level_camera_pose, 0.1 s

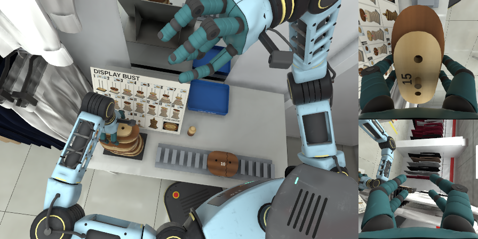R 22 240 181, -86 25 -45, -23 -97 -11, 44, tips 19 -30 131, 19 30 131, -19 30 131, -19 -30 131. L -174 749 221, 0 100 0, -14 0 -99, 87, tips 19 51 131, 19 -52 132, -19 -52 132, -19 51 132. Base. Camera 1006, 9 94 34, 100 -9 0
R505560295414525455477403489044t500500500i500500500m500500500r500500500 L457687305500600500486500401087t500500500i500500500m500500500r500500500 B500500500

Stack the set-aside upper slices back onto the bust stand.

R505560295414525455477403489045m500501500r500499500 L457690305500600500486500401072t500480500i500533499m500532499r500470499
